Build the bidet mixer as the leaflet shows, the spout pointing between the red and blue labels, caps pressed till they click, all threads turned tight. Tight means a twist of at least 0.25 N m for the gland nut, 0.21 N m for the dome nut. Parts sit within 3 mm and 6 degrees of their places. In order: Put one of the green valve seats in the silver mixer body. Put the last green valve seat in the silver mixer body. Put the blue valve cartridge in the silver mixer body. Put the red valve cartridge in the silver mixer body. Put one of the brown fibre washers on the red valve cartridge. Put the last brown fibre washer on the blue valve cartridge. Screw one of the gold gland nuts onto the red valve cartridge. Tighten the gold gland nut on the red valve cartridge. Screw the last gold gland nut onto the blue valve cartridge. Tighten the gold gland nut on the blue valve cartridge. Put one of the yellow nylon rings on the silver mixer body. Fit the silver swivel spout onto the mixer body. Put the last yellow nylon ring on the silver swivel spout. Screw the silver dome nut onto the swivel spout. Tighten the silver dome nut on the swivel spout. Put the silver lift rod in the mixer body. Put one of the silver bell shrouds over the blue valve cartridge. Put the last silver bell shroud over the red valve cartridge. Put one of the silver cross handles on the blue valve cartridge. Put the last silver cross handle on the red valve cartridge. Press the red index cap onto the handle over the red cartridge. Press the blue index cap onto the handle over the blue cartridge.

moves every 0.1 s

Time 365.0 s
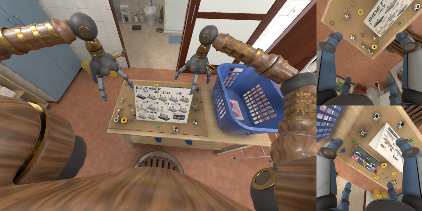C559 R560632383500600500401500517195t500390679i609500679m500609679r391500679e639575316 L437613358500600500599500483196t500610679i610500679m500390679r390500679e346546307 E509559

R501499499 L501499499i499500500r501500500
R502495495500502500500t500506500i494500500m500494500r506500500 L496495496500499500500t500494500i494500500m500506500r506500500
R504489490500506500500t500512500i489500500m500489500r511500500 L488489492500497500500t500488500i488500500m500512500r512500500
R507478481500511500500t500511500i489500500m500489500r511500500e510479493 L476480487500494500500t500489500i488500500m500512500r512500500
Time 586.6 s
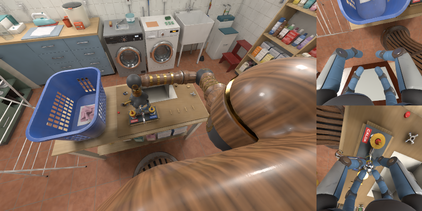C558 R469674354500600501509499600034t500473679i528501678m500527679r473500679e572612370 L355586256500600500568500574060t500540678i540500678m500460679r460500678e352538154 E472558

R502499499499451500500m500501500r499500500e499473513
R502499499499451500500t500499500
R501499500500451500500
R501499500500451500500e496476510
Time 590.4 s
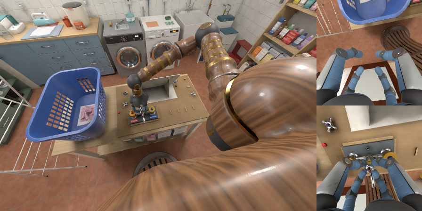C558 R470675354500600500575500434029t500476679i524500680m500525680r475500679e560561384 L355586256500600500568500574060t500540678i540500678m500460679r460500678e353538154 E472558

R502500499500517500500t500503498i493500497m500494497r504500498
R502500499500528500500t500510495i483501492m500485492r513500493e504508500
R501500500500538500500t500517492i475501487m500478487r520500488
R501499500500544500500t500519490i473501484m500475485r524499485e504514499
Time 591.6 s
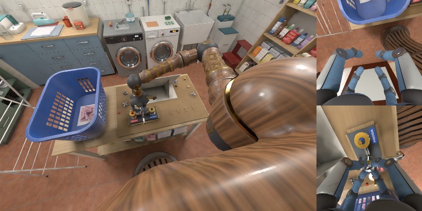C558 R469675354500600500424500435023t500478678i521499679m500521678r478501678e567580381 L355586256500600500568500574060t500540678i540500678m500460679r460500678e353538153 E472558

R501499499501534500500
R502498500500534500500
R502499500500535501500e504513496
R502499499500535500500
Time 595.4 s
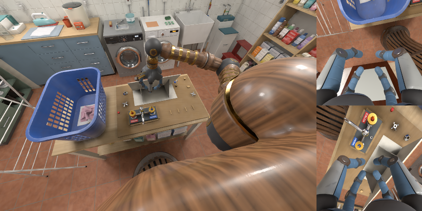C558 R491637377489599500505500600040t500470679i530500679m500530679r471500678e599594367 L354586256500600500568500574060t500540678i540500678m500460679r460500678e352538154 E472558

R539472539500502504500e533489485
R541477541500502504500e530492484
R542485543501502504500e527496483
R542493544501503504500e524499483
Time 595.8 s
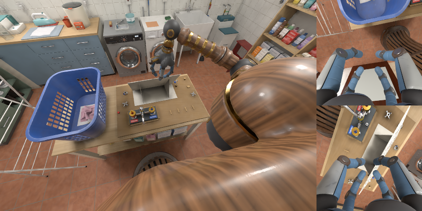C558 R508627396482598501508501600040t500470679i530500679m500530679r471500678e613591359 L354586256500600500568500574060t500540678i540500678m500460679r460500678e352538154 E472558

R542501544501503504500e521504483
R542508543501502504500e518507483
R541516541501502504500e514510484
R539523540502503504500e510513486
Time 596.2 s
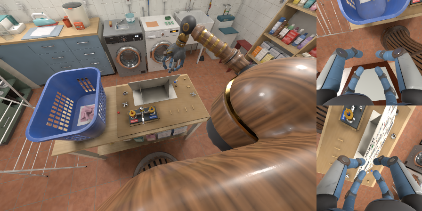C558 R527631415475597501511502599040t500470679i530500679m500530679r471500678e621593352 L354586256500600500568500574060t500540678i540500678m500460679r460500678e352538154 E472558

R537530538502503504500e506517487
R535534536502502504500e503518489
R531541532502502504500e500520490
R527547527502503504500e497523491
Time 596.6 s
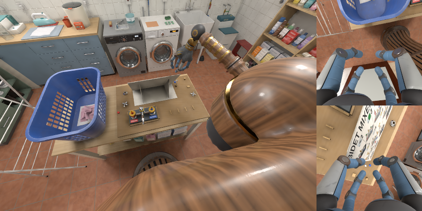C558 R541643430469595503514501599040t500470679i530500679m500530679r471500678e623601346 L354586256500600500568500574060t500540678i540500678m500460679r460500678e352538154 E472558

R521552521502503503500e494525491
R516556515502502502500e492525492
R509554509e491523494
R504548504e490520496
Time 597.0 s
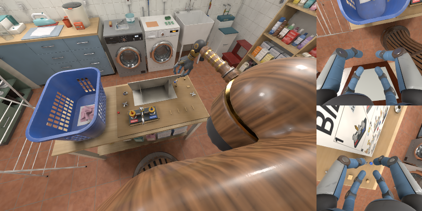C558 R550669440464593505517501599040t500470679i530500679m500530679r471500678e620612342 L354586256500600500568500574060t500540678i540500678m500460679r460500678e352538154 E472558

R501536500e492515497
R499523499
R499511499
hold
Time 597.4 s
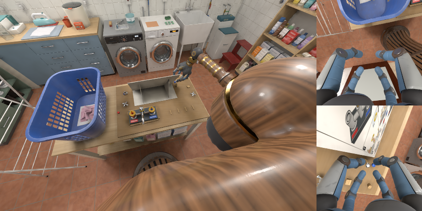C558 R550681440465593506517500598040t500470679i530500679m500530679r471500678e618617341 L354586256500600500568500574060t500540678i540500678m500460679r460500678e352538154 E472558

hold
hold
hold
hold
R500499498
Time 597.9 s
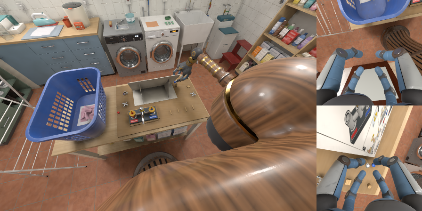C558 R550681440465594506517500598040t500470679i530500679m500530679r471500678e618617341 L354586256500600500568500574060t500540678i540500678m500460679r460500678e352538154 E472558

hold
R500499499
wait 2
R500499499t500505500i494500500m500494500r505500501
Rr509500501
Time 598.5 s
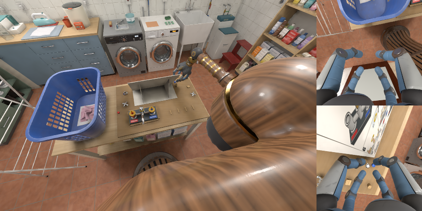C558 R550681440465594506517500598035t500472679i528500679m500528679r472500679e618617341 L354586256500600500568500574060t500540678i540500678m500460679r460500678e352538154 E472558

Rt500505500i494500500m500494500r505500500
Rt500505500i494500499m500494499r506500499
Rt500505500
R500500499t500504498i493500497m500493497r508500497
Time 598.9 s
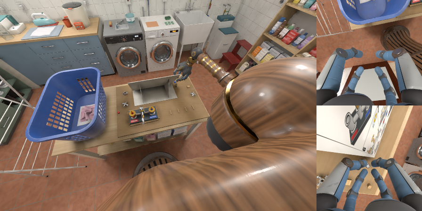C558 R550681440465594506517500598022t500479679i521500679m500521679r479500679e618617341 L354586256500600500568500574060t500540678i540500678m500460679r460500678e352538154 E472558

R500506499t500502500i498500500m500499500r501500500
R500513499t500505498i493500497m500493497r507500497
R500513499t500511495i486500492m500486492r514500492
R500510499t500499501i502500501m500502501r498500501
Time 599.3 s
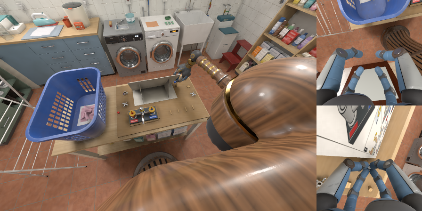C558 R549686440465594506517500598009t500485676i514500675m500514675r487500675e617619341 L354586256500600500568500574060t500540678i540500678m500460679r460500678e352538154 E472558

R501505499500500500500r493500503
R501504499t500494503i507500504m499508505r491500505
Ri504500502m499504502
Rt500499500i501500501m500501501r499500501
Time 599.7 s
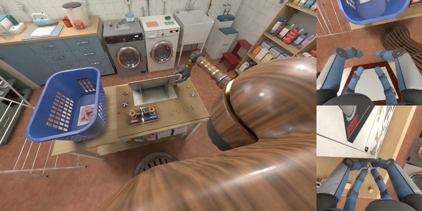C558 R550687440465594506517500598022t500479679i521500679m500521679r479500680e616619340 L354586256500600500568500574060t500540678i540500678m500460679r460500678e352538154 E472558

Rt500501500
hold
Ri499500499
R501498499m500499499
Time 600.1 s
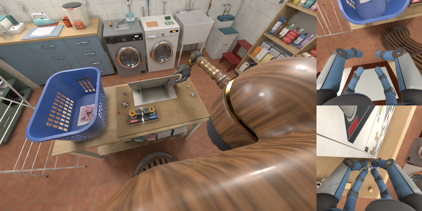C558 R550687440465594506517500598021t500480679i521500679m500521679r479500680e616619341 L354586256500600500568500574060t500540678i540500678m500460679r460500678e352538154 E472558

hold
hold
hold
R500499499t500506499i496500500m500496500r506500499
hold
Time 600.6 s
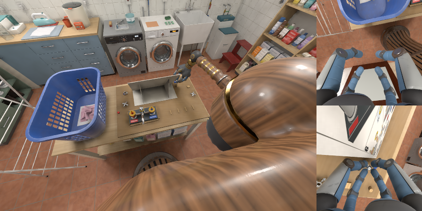C558 R550687440465594506517500598018t500481679i520500679m500519679r480500679e616619340 L354586256500600500568500574060t500540678i540500678m500460679r460500678e352538154 E472558

Ri496500500m500496500r506500499
Rt500500499i499500500m500499500r501500500
Rt500503498i495500497m500495497r505500497
Rt500506496i490500494m500491494r510500494
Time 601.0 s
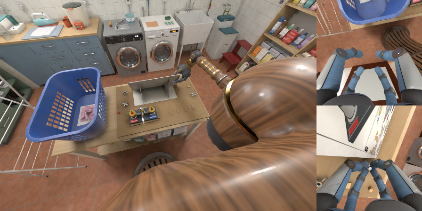C558 R550687440465594506517500598014t500484679i518500679m500517679r483500680e616619340 L354586256500600500568500574060t500540678i540500678m500460679r460500678e352538154 E472558

Rt500508496i488500493m500488493r513500493
Rm500489494
R500498499m500490495r511500494
R500497499
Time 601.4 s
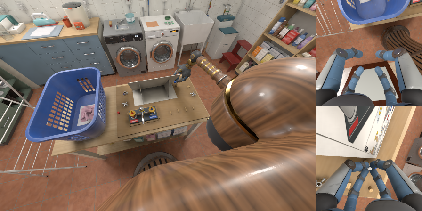C558 R550687440465594506517500598011t500485678i517500678m500516678r484500679e616619340 L354586256500600500568500574060t500540678i540500678m500460679r460500678e352538154 E472558

R500493499
R501488499
R501483499e504491504
R500479499e505488505
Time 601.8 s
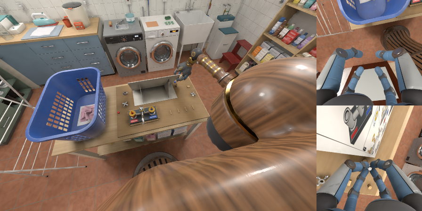C558 R550681440465594506517500598011t500485678i517500678m500516678r484500679e618617341 L354586256500600500568500574060t500540678i540500678m500460679r460500678e352538154 E472558

R500474499
R500470499
R499461498
R497450496e507478508
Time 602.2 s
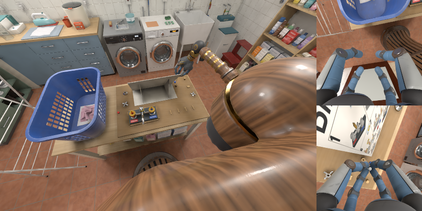C558 R549666440465594506518500598011t500485678i516500678m500516678r484500679e620612342 L354586256500600500568500574060t500540678i540500678m500460679r460500678e352538154 E472558

R494442493500497500500e508472510
R491440490500494500500e504472513
R486442487499490501500e501472514
R481444483499487501500e498472516
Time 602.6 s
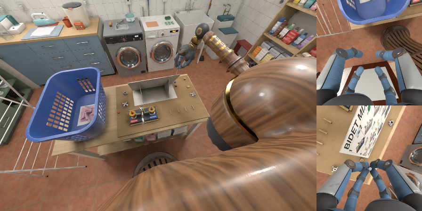C558 R544640435465594502507500600011t500485678i516500678m500516678r484500679e623600347 L354586256500600500568500574060t500540678i540500678m500460679r460500678e352538154 E472558

R476448478499485500500e495475516
R470454473500485500500e493477516
R466460469500485501500
R462467465499485501500
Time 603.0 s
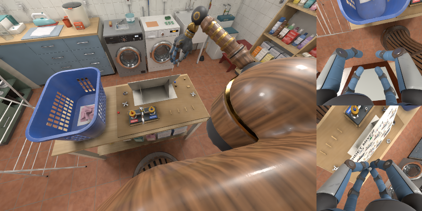C558 R531620423465594495484499599011t500485678i516500678m500516678r484500679e622590352 L354586256500600500568500574060t500540678i540500678m500460679r460500678e352538154 E472558

R459475462499485500500e485490516
R456484460499485500500e483493516
R455492459499485501500e480498516
R455501459499485501500e478504515
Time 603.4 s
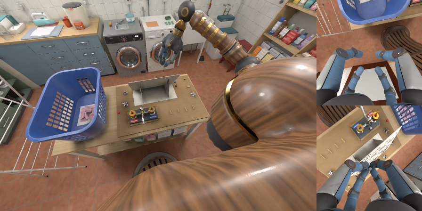C558 R511614405468594487462500593011t500485678i516500678m500516678r484500679e615586359 L354586256500600500568500574060t500540678i540500678m500460679r460500678e352537154 E472558

R456510460499485501500e476510514
R457517460499485501500e474514513
R460524462499485500500e473515512
R462530464500485500500e474517510
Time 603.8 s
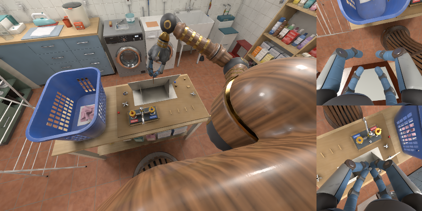C558 R492624388472594479442501581011t500485678i516500678m500516678r484500679e605591365 L354586256500600500568500574060t500540678i540500678m500460679r460500678e352538154 E472558

R464534466500485501500e473520508
R465537467499486501500e471522507
R467539469500486501500e472522505
R469541471500486501500e471521504
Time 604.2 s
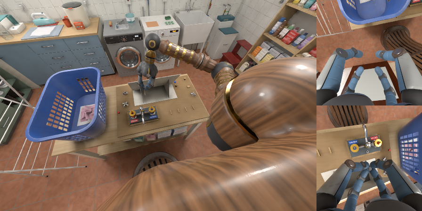C558 R478639375476594474427500568011t500485678i516500678m500516678r484500679e592600368 L354586256500600500568500574060t500540678i540500678m500460679r460500678e352538154 E472558

R475541475500487500500
R481539481500489500500
R487533487500493501500t500506497i490499495r512499494
R493527491500496501500
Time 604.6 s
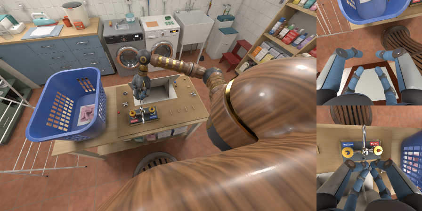C558 R468658366481593470416501554011t500485678i517500678m500516678r484500679e583609368 L355586256500600500568500574060t500540678i540500678m500460679r460500678e353538153 E472558

R497521495
R500516498e498505498
R501512499
R501509500
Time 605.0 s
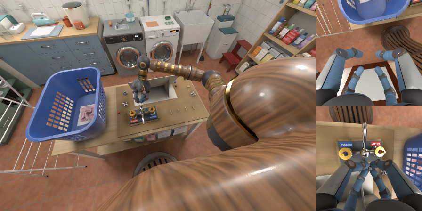C558 R467665365481593470416501554011t500485678i517500678m500516678r484500679e582612366 L354586256500600500568500574060t500540678i540500678m500460679r460500678e352538154 E472558

R501506500
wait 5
R502500500
hold
hold
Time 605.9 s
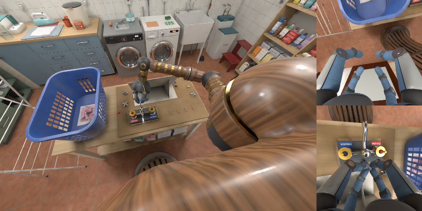C558 R467666365481593470416500554011t500485678i517500678m500516678r484500679e582613366 L354586256500600500568500574060t500540678i540500678m500460679r460500678e352538154 E472558

hold
R501499500502500498500
R501499500505500496500
R501500499505500496500
R501502499
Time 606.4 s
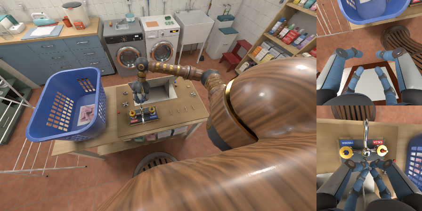C558 R467666366485596475416501554011t500485678i517500678m500516678r484500679e580611368 L354586256500600500568500574060t500540678i540500678m500460679r460500678e352538154 E472558

R502504500
R502505500
R502505500
R501505499
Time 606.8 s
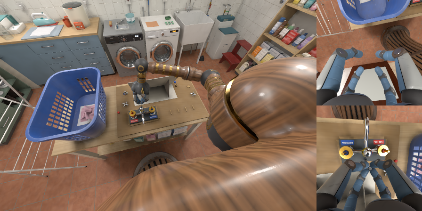C558 R468669366486596475416502554011t500485678i517500678m500516678r484500679e580612367 L355586256500600500568500574060t500540678i540500678m500460679r460500678e352538154 E472558

R501505499
R501505499
R501505499
R502505500
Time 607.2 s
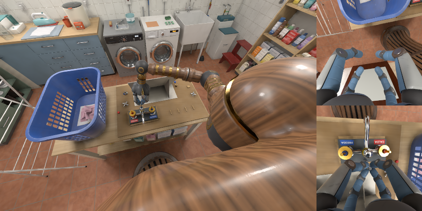C558 R467671365486596475416502554011t500485678i517500678m500516678r484500679e580614366 L354586256500600500568500574060t500540678i540500678m500460679r460500678e353538154 E472558

R502504500
R501504500
R501505500m501491495r512500493
R501505499
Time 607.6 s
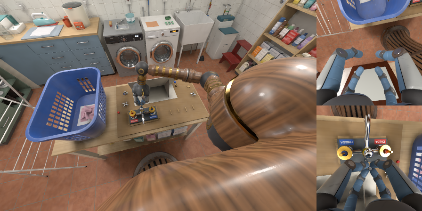C558 R467674366486596475416502554011t500485678i517500678m500516678r484500679e580615366 L354586256500600500568500574060t500540678i540500678m500460679r460500678e352538154 E472558

R501505499
R502505500
R502505500e499498501
R501504499e498498501
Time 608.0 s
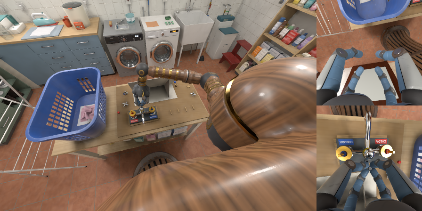C558 R468676366486596475416502554011t500485678i517500678m501516678r485500678e580615365 L354586256500600500568500574060t500540678i540500678m500460679r460500678e353538154 E472558

R501504499
R501505499
R502505500
R502505500
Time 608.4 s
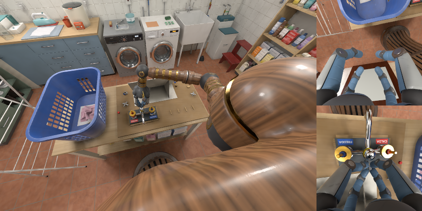C558 R468679366486596475416502554011t500485678i517500678m501516678r485500678e580616365 L354586256500600500568500574060t500540678i540500678m500460679r460500678e353538154 E472558

R501503500
R501501499
hold
hold
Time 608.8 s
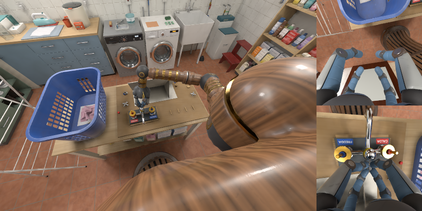C558 R468680366486596475416502554011t500485678i517500678m501516678r485500678e580617365 L354586256500600500568500574060t500540678i540500678m500460679r460500678e352538154 E472558

hold
R501501500t500504498i494500497m500495498r506500497
Rt500499500i499500500m500499500r501500500
Ri501500500m500501500r499500500
Rt500498500i501500500m500502500r498500500
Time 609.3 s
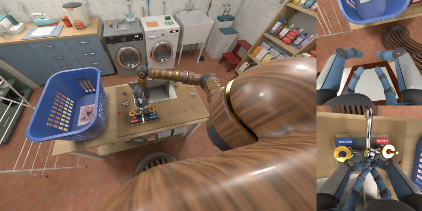C558 R468680366486596475416502554014t500483678i519500679m501517678r484500679e580617365 L354586256500600500568500574060t500540678i540500678m500460679r460500678e352538154 E472558

R501499499t500498500i502500500m500502500r497500500
R501495499t500497500i502500500m500503500r497500500
R501486500i503500500r497500500
R502480500501499499500t500497500i501500500r497500500
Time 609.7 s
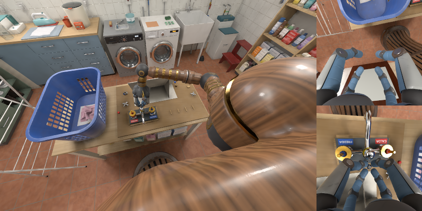C558 R467677366486596475416501554019t500481678i520500679m501519678r481500679e580616365 L354586256500600500568500574060t500540678i540500678m500460679r460500678e352538154 E472558

R501480499505499497500i501500500m499502500
R501482498509500495500r498500500
R500483498511500494500
R500485498512500494500e484478515
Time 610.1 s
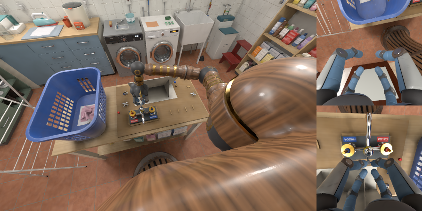C558 R467668366494599489416501554022t500479678i521500679m500521678r479500678e577609370 L354586256500600500568500574060t500540678i540500678m500460679r460500678e352538154 E472558

R501487498511500494500
R501489499509500495500
R501494499505500497500
hold
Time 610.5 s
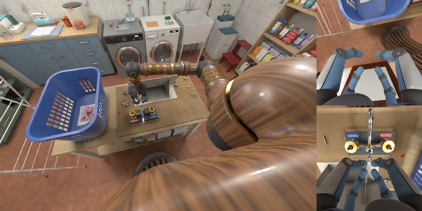C558 R468665366500600500416500554023t500479678i521500679m500521678r478500679e572602374 L355586256500600500568500574060t500540678i540500678m500460679r460500678e353537154 E472558

hold
hold
Rt500499501i501500500m500501501r499500501
Rt500487505i517500506m500513505r483500506
Rt500458509i560500509m500542509r440500509
